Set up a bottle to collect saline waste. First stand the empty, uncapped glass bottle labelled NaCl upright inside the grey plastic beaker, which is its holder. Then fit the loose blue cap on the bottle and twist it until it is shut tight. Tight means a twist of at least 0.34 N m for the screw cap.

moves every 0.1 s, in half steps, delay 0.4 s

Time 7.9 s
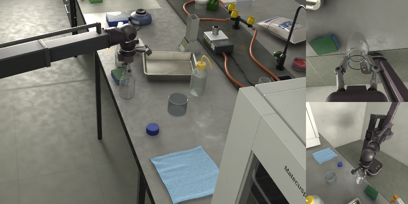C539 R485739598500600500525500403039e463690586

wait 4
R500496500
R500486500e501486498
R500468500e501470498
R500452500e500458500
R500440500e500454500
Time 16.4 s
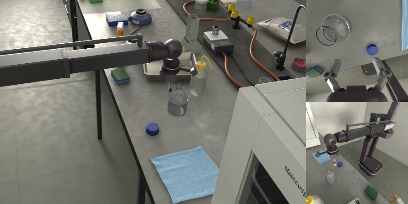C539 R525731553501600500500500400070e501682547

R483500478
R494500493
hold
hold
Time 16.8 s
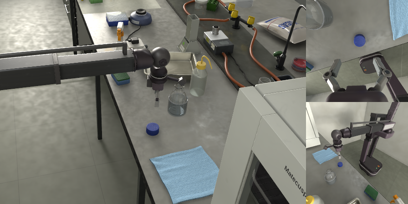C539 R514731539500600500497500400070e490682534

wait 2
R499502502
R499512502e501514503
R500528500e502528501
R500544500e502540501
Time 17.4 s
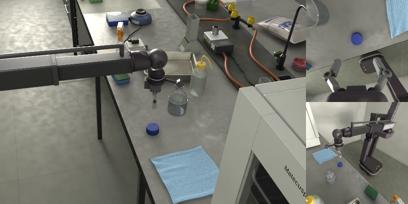C539 R514731538500600500497500400070e490682533

R500556500e502546501
R500558500e502544501
R500556500e502544501
R500556500e502544501
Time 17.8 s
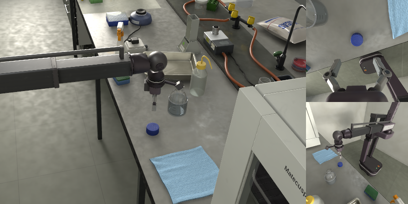C539 R514736538500600500497500400070e490688533

R500558500e502544501
R500558500e502544501
R499556502e502544501
R499552502e501544503
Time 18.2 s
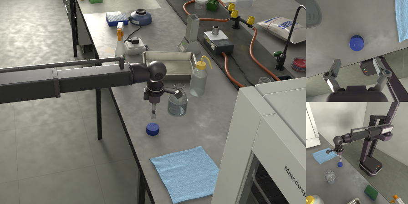C539 R514748538500600500497500400070e490698533

R500542500e502542501
R500524500e502524501
hold
hold
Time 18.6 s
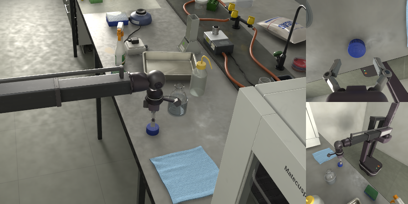C539 R514757539500600500497500400070e490708533

hold
hold
R500502500
R500512500e502512501
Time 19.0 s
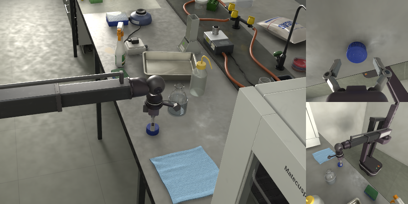C539 R514760539500600500497500400070e490711533

R500526500e502528501
R500536500e502536501
R500534500e502534501
R500520500e502520501
hold
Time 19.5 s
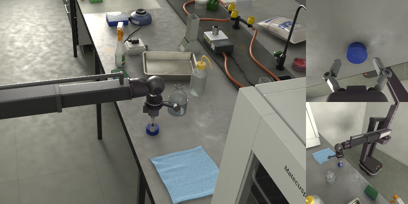C539 R514762539500600500497500400070e490714533

hold
hold
hold
R501500503
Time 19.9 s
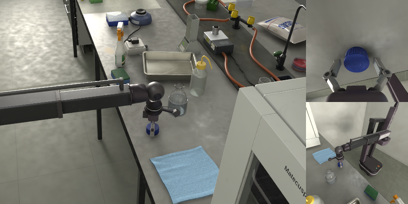C539 R514767538500600500497500400070e490718533

R501500503500500500460
R502500501500500500460
R502500501500500500460
R500500500500500500460
R499500502500500500460
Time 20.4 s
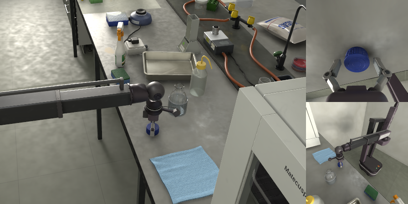C539 R514767539500600500497500400068e490718533

R500500500500500500490
R500500500500500500490
R500500500500500500490
hold
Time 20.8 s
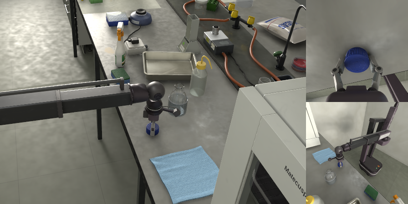C539 R514767539500600500497500400050e490718534

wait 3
R500498500
R500488500e500488500
R500476500e500476500
R500462500e500464500
R500452500e499458502
R499444502e499454502
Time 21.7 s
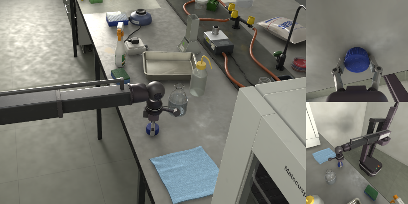C539 R514766539500600500497500400050e490717533

R499440502e499456502
R500440500e500456500
R500442500e500456500
R500440500e500456500
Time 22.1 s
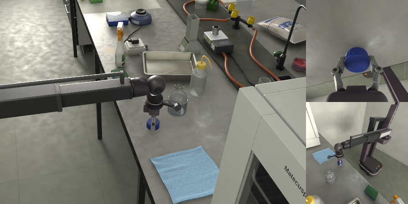C539 R514757539500600500497500400050e490709533

R500442500e500456500
R500440500e500456500
R500440500e499456502
R499442502e499456502
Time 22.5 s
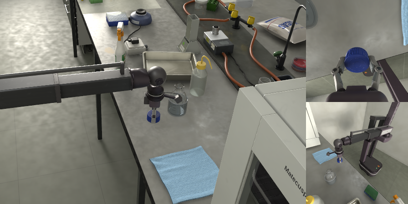C539 R514746539500600500497500400050e490699533

R499442502e499456502
R500442500e500456500
R500444500e500456500
R500452500e500456500
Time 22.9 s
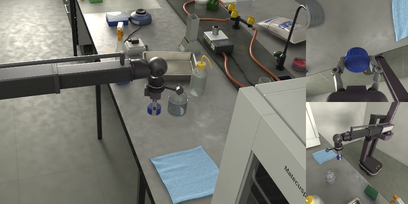C539 R514737539500600500497500400050e490688534

R500466500e500466500
R500484500
hold
hold
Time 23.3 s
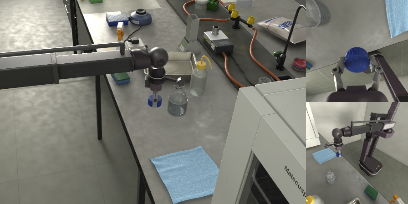C539 R514727539500600500497500400050e490678534

R512502518500498500500
R526500537
R545500558500496500500
R556500572500494500500
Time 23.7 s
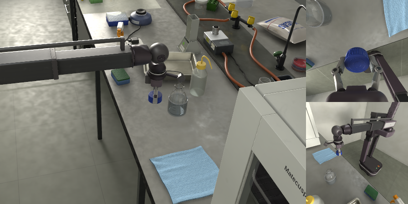C539 R514725539500600500497500400050e490676533

R562500579500494500500
R560500580500494500500
R560500578500494500500
R559500577500494500500
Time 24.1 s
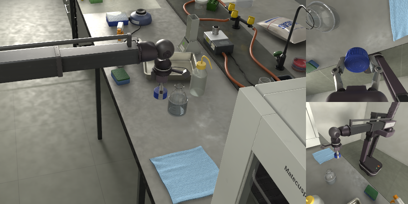C539 R525725552500600500500500400050e499677544

R549500564500494500500
R535500545
R517500522501498498500
hold
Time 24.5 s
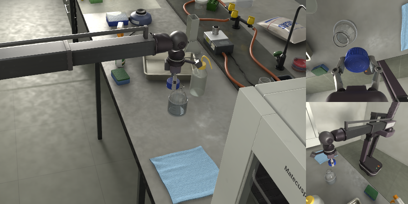C539 R536725567500600500504500400050e513677560

hold
hold
R500500500
R500510500e502510501
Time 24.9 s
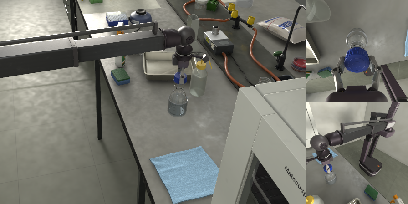C539 R541726573500600500506500400050e517677565

R500526500e502526501
R500542500e502540501
R500548500e502544501
R500544500e502546501
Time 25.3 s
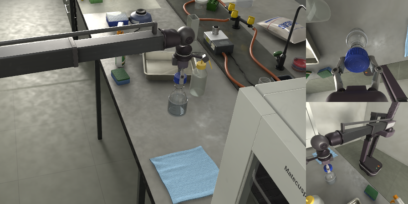C539 R541726573500600500506500400050e517677565

R499534502e502534501
hold
hold
hold
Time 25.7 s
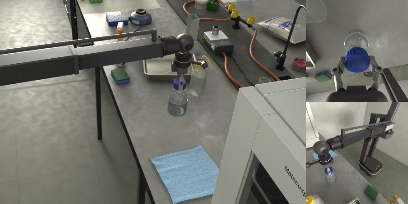C539 R541735572500600500506500400050e517687565

hold
R502502501500522500500
R502502501500546500500
R502502501500568500500
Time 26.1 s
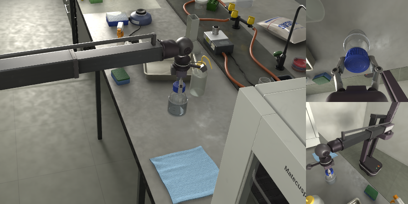C539 R541737572501600500506500400050e517689565

R502502501500582500500
R502502501500590500500
R502502501500592500500
R502502501500592500500
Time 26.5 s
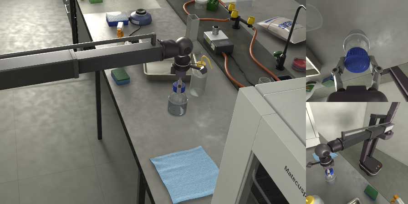C539 R541737572501600500469500405050e517689565

R502502501500588500500
R502502501500576500500
R502502501500558500520
R502502501500534500500
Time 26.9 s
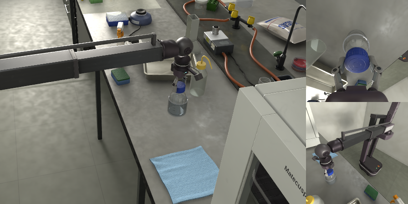C539 R541737572500600500422500438050e517689566

hold
hold
hold
hold
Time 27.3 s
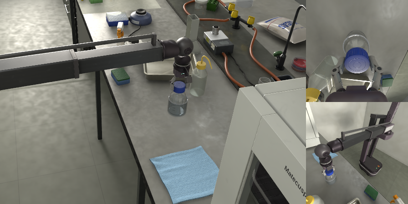C539 R541738572500600499403500476059e517689566

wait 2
R499494502
R499482502e500482500
R500466500e500468500
R500460500e501462498
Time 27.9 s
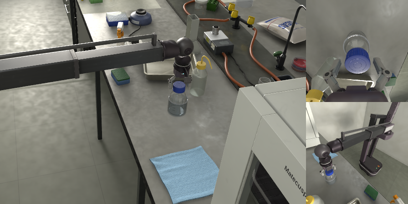C539 R541737572500600500403500476070e517689566

R500468500e501468498
hold
hold
hold
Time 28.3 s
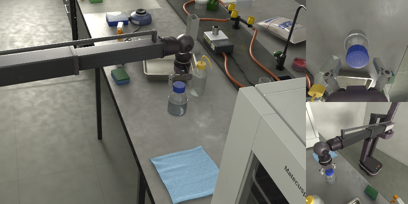C539 R541732572500600500403500476070e517683566

R500500500500478500466
R499498502500454500500
R499498502500432500500
R500500500500416500500
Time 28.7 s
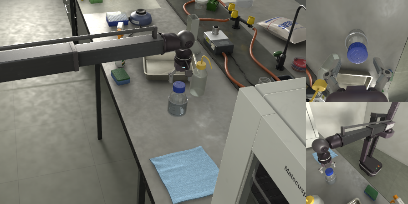C539 R541730572500600500403500476070e517681566

R500500500500412500500
R500500500500410500500
R500498500500408500500
R500498500500412500500
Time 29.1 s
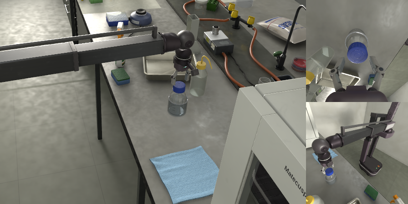C539 R541730573500600500424500435042e517681566

R500500500500424500500
R499500502500442500500
R497500501500466500500
hold
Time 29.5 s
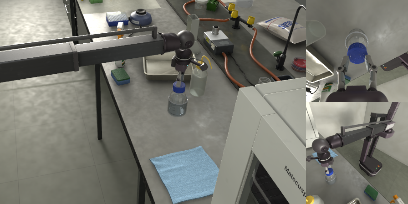C539 R541730572500600500487500401036e517681565

R500500500
hold
hold
R500508500e501508498
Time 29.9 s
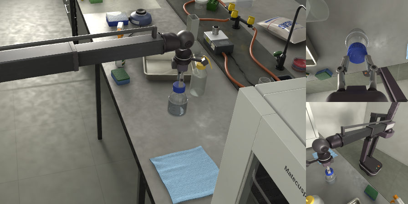C539 R541730573500600500508500400036e517681565

R500516500e501516498
R500518500e500518500
R500510500
hold
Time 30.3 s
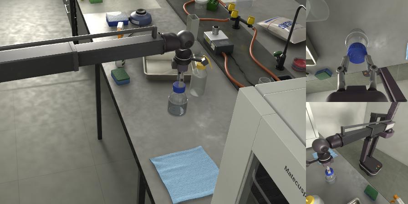C539 R541731573500600500508500400036e517681565

hold
R499506502499500502494
hold
hold
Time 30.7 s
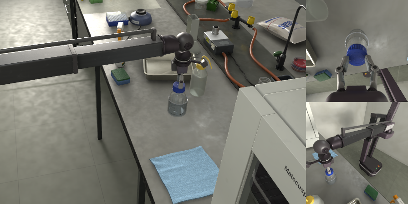C539 R541732572501600500508500400039e518684565

hold
hold
R499508502499526502500
R499508502499554502507
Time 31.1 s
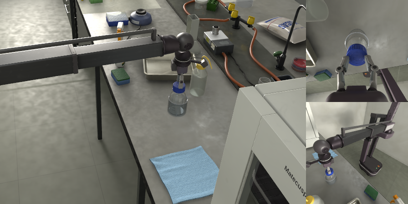C539 R541732572501600501508501400037e518684565

R501508503499576502500
R501506503499588502500
R501506503499596502505
R501506503499598502500
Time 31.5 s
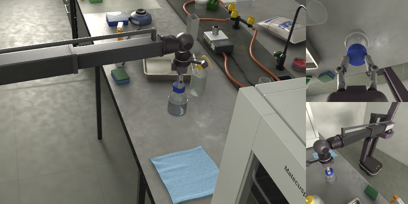C539 R541732572501600501482501402038e517684565

R501506503499598502500
R501506503499596502500
R503506503499596502507
R503506503499598502500
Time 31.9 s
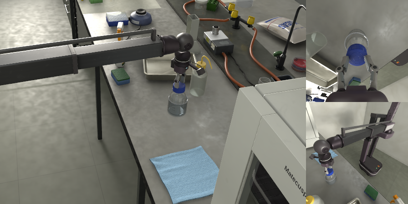C539 R541732572501600501423501436037e517684565

R503506503499598502500
R503506503501598503500
R503506503501598503500
R503506503499596502500
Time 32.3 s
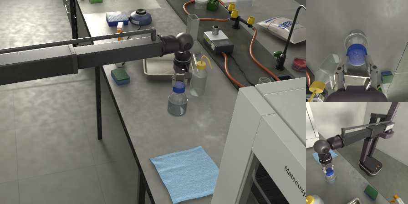C539 R541732572501600500400501492037e517684565

R503506503499596502500
R503506503500598500500
R504506502500598500500
R504504502500596500500
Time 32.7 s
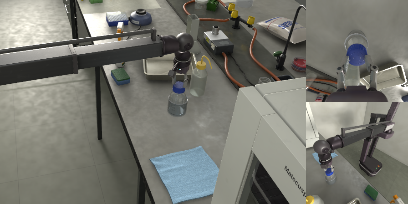C539 R541732572500600500419500559037e517684565

R504504502502598501500
R504504502500598500500
R504504502500596500500
R504504502500598500500
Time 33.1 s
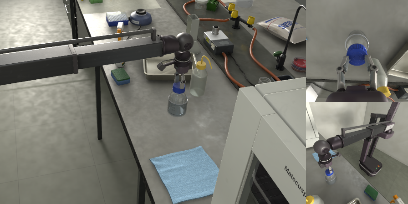C539 R540732572500600500476500597036e517684566

R504504502500598500500
R504504502500596500500
R504504502500584500500
R504504502500568500509
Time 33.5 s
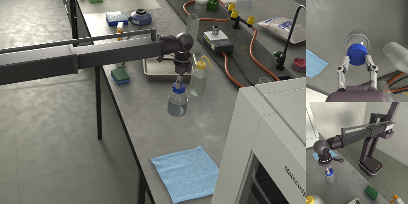C539 R540732572500600500545500589036e517684565

R504504500500540500490
R504504500500516500509
hold
hold
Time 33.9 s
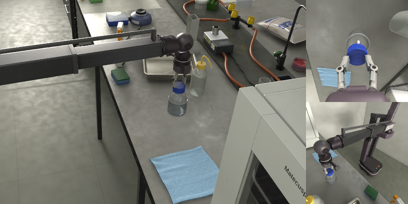C539 R540732573500600500588500548036e517684565

hold
R504502502500500500500
hold
hold
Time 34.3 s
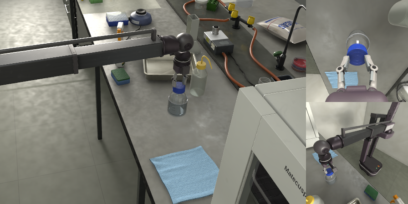C539 R540732573500600500591500542036e517684565

R504504502
R504510502
R504512502
hold
hold
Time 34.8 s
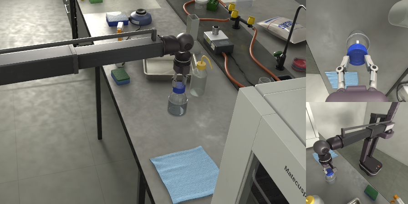C539 R540732573500600500591500542036e517684565

R506510502499502502500
R507510503499516502492
R509510504499530502500
R509510504499536502500
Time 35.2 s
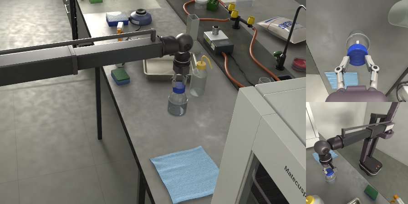C539 R540733572501600501591499542039e517685565

R509510504499540502500
R510510502499548502496
R510510502499556502500
R508510501500554500500
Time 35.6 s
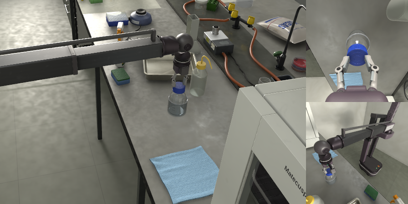C539 R540733573500600501597499525037e518685566

R507510503500544500500
R507510503500526500500
hold
hold
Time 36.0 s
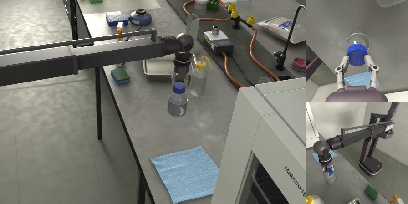C539 R541733572500600501600500490038e518685566

R507508503499504502500
R507506503
R507504503
R507502503
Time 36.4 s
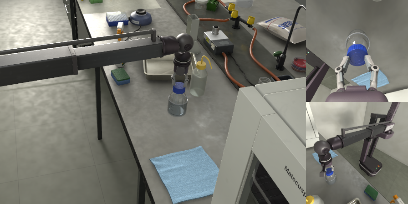C539 R541733572501600501598499480038e518685565

hold
hold
R505504504501502498490
R505504504501502498490
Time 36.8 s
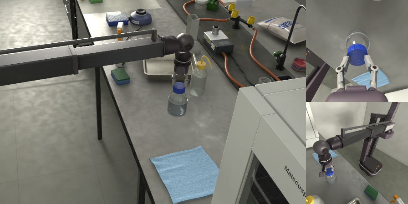C539 R541732572500600500598500480036e518684565

R505504504500502500490
R507506503498502499505
R507508503500502500506
R503504503500500500500
